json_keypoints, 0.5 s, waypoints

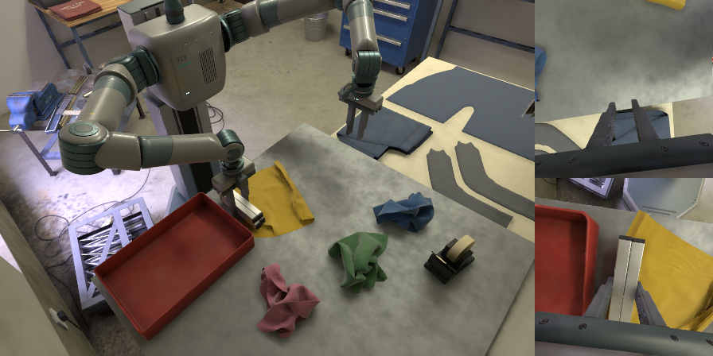R 550 -203 23, 0 1 -100, -1 100 1, 41. L 666 236 118, 0 0 -100, -100 -1 0, 32. Base. Camera 1134 -585 887, -51 45 -73, 70 71 -5
{"right": {"points": [549.9, -204.1, 143.3, 550.2, -233.8, 23.1, 549.7, -173.0, 23.5]}, "left": {"points": [665.8, 235.0, 238.1, 639.7, 235.4, 118.2, 691.5, 235.8, 118.1]}, "base": [0.0, 0.0, 0.000]}

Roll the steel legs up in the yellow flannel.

{"right": {"points": [549.2, -204.1, 140.1, 549.5, -213.9, 20.0, 549.3, -192.7, 20.2]}, "left": {"points": [665.7, 236.1, 238.5, 639.2, 236.3, 118.6, 691.0, 236.8, 118.4]}, "base": [-0.2, -0.1, 0.001]}
